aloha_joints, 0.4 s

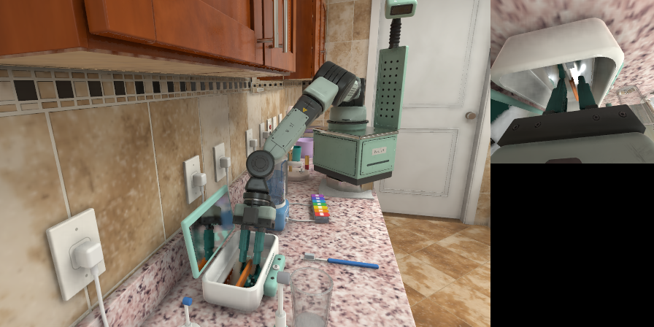R joints -40 79 -31 64 -96 -32 104, 631 300 31, 35 36 -86, -71 71 0, 24. Camera 889 826 422, -42 -87 -26, -89 45 -4
[-0.694, 1.375, -0.542, 1.115, -1.671, -0.562, 1.808, 0.25]

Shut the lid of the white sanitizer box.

[-0.746, 1.280, -0.610, 1.183, -1.731, -0.567, 1.855, 0.00]
